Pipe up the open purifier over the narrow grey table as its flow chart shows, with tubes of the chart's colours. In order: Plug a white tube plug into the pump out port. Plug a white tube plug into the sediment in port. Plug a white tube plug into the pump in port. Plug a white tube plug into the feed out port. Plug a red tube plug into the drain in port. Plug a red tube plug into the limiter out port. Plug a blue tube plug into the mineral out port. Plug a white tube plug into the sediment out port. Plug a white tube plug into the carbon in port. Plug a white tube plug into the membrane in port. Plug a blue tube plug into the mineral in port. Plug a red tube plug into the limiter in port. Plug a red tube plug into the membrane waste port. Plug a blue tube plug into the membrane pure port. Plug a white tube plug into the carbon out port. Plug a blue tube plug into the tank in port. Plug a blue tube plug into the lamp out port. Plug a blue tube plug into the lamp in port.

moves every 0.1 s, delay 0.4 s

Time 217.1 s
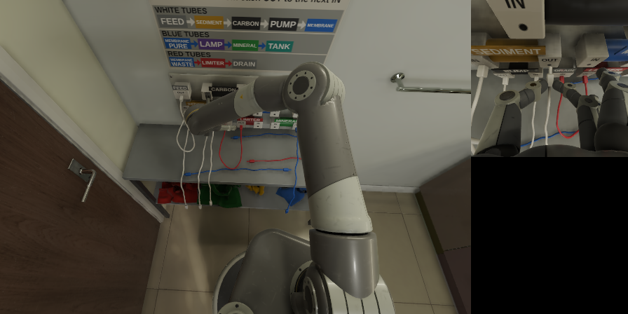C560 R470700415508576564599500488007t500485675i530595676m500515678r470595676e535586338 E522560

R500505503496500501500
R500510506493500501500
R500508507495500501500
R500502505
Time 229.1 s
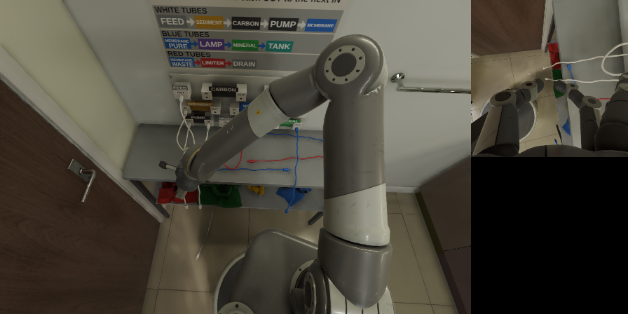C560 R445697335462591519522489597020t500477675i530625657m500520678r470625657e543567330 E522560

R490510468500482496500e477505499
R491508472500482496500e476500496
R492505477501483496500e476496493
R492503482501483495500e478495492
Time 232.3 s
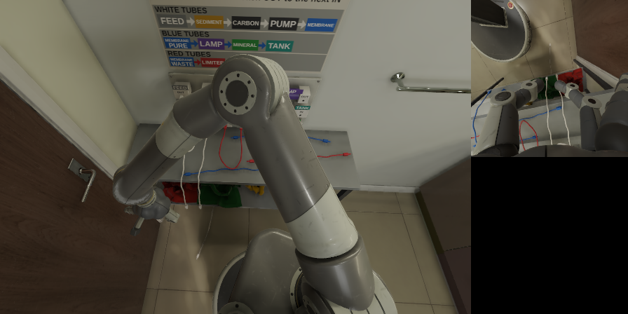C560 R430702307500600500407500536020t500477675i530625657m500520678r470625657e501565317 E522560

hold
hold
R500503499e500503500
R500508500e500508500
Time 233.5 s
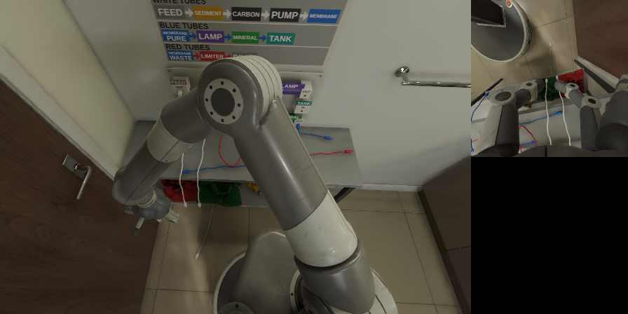C560 R430702307500600500407500536020t500477675i530625657m500520678r470625657e496560311 E522560

R500521500e500520500
R500520500e500519500
R500518500e501518500
R501519500e501519500
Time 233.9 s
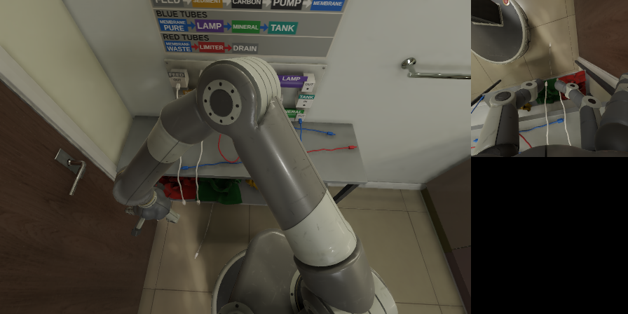C560 R430703307500600500407500536020t500477675i530625657m500520678r470625657e496561311 E522560

R500519500e501519500
R500519500e501519500
R500520500e501519500
R500520499e501519500
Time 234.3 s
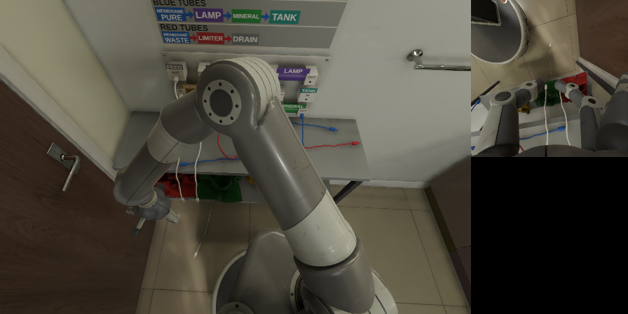C560 R430703307500600500407500536020t500477675i530625657m500520678r470625657e496560311 E522560

R500520499e500520500
R500520500e501519500
R500519500e501519500
R500519500e501519500
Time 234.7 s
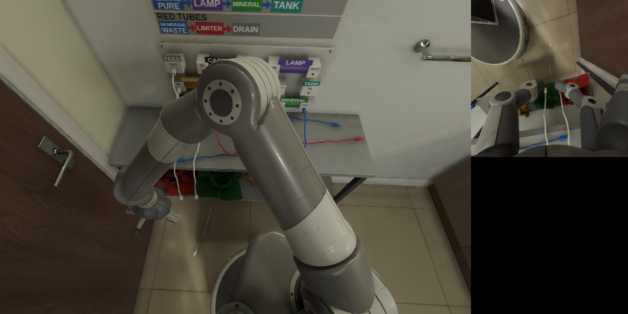C560 R430703307500600500407500536020t500477675i530625657m500520678r470625657e496560311 E522560

R501520500e500520500
R501520500e501519500
R500519500e501519500
R500519500e501519500
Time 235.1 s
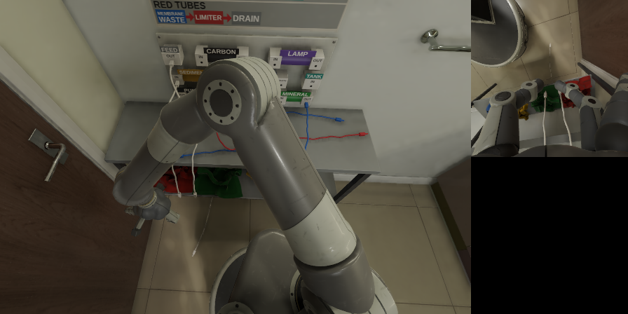C560 R430703307500600500407500536020t500477675i530625657m500520678r470625657e496560311 E522560

R500520500e500520500
R500520500e500520500
R500520500e500519500
R500519500e501518499
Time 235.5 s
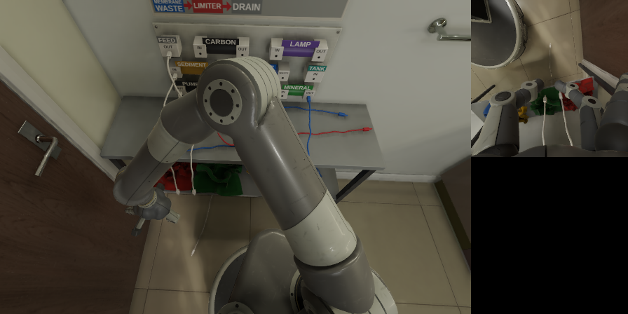C560 R430703307500600500407500536020t500477675i530625657m500520678r470625657e496560311 E522560

R500519500e501519499
R500519500e501520500
R500517500e502518500
R500513500e503515499
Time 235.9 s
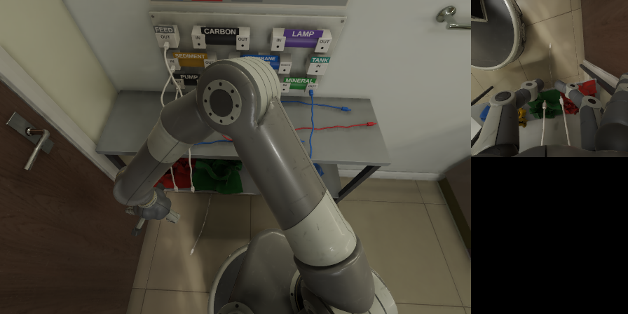C560 R430703307500600500407500536020t500477675i530625657m500520678r470625657e496561311 E522560

R500509499e502510499
R500505499e500505499
R500502500
hold
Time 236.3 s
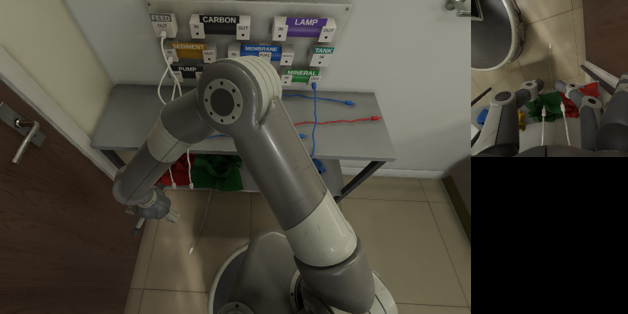C560 R430702307500600500407500536020t500477675i530625657m500520678r470625657e496560311 E522560

hold
hold
R500501500
R500504500e501503500
R500508500e501507500
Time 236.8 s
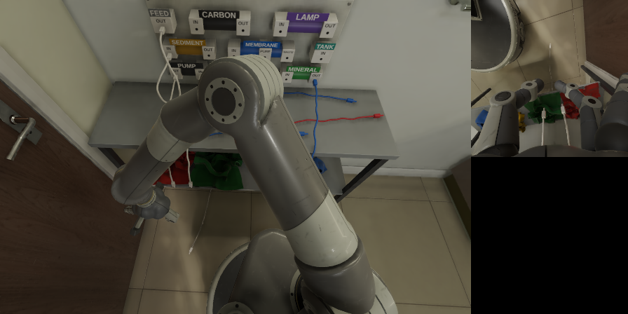C560 R430701307500600500407500536020t500477675i530625657m500520678r470625657e497560311 E522560

R501512500e501511500
R500515500e501515500
R500519500e501519500
R500522500e500522500
R500525500e499524501
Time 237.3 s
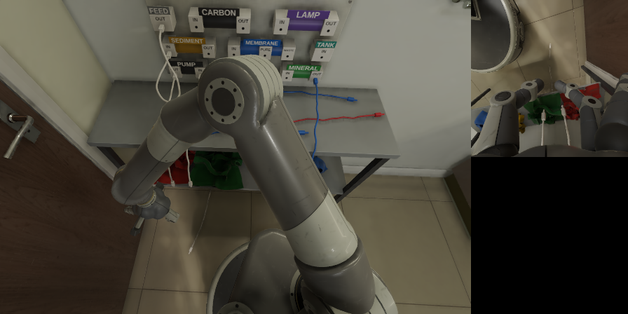C560 R430702307500600500407500536020t500477675i530625657m500520678r470625657e497559311 E522560

R500527500e498524502
R500524500e499521501
R500520500e500519500
R501518500e501518500
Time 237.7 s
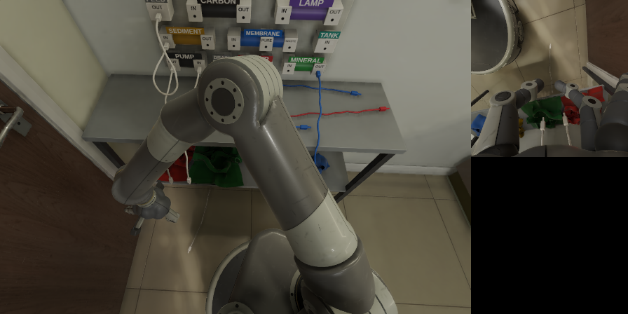C560 R430702307500600500407500536020t500477675i530625657m500520678r470625657e497560311 E522560

R501517500e501517500
R500517500e501517500
R500518500e501518500
R500520500e500520500
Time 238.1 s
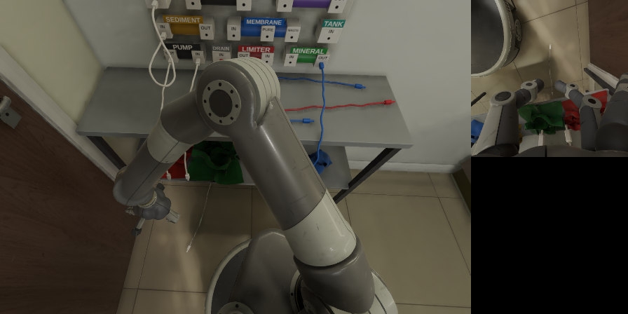C560 R430703307500600500407500536020t500477675i530625657m500520678r470625657e496560311 E522560

R500520499e500520500
R500519499e501519499
R500520500e501520499
R500522500e500521500
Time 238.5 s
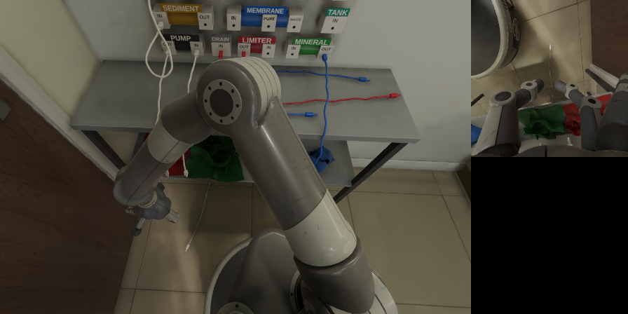C560 R430703307500600500407500536020t500477675i530625657m500520678r470625657e496560311 E522560

R500520500e501520500
R500520500e501520500
R500521500e500521500
R500522500e500521500
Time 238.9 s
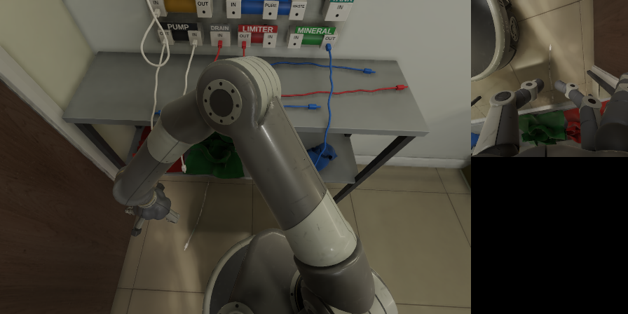C560 R430703307500600500407500536020t500477675i530625657m500520678r470625657e496560311 E522560

R500521500e501521500
R500521500e501521500
R500522500e500521500
R500521500e500520500
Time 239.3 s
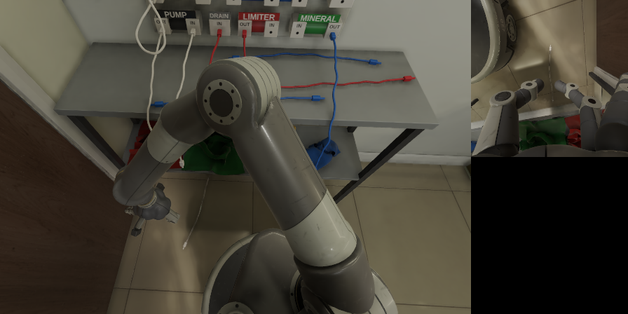C560 R430703307500600500407500536020t500477675i530625657m500520678r470625657e496560311 E522560

R500519500e501519500
R500519500e501519500
R500520500e501520500
R500521500e501520500
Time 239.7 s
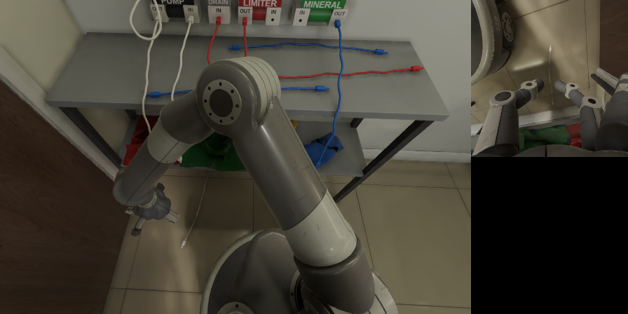C560 R430703307500600500407500536020t500477675i530625657m500520678r470625657e496560311 E522560

R500519500e501519500
R500515500e502516499
R500511500e503513499
R500508500e502508499
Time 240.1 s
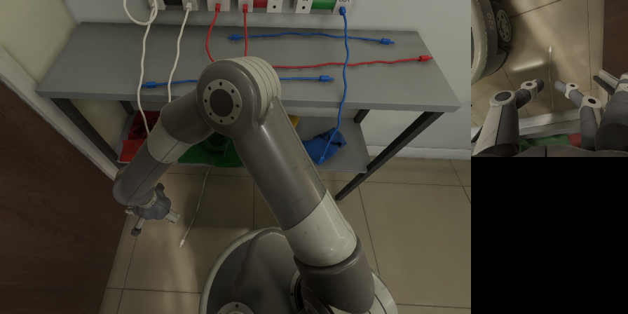C560 R430703307500600500407500536020t500477675i530625657m500520678r470625657e496560311 E522560

Re500503500
hold
hold
hold
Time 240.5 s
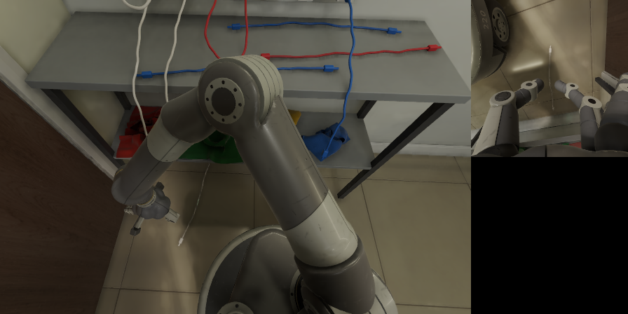C560 R430702307500600500407500536020t500477675i530625657m500520678r470625657e497560311 E522560

hold
R500501500
R500503500e501503500
R500507500e501507500
R501511500e501511500
R500515500e501515500
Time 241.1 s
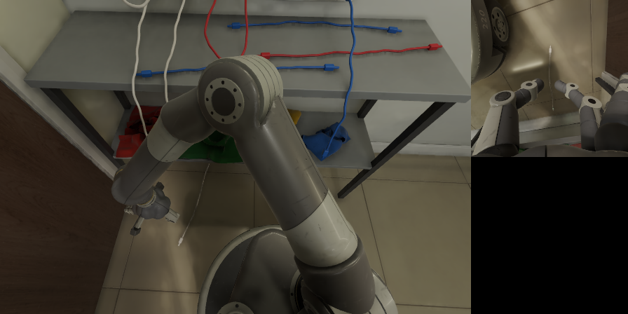C560 R430702307500600500407500536020t500477675i530625657m500520678r470625657e497560311 E522560

R500519500e500519500
R500522499e499521500
R500525500e498523501
R500524500e499522501
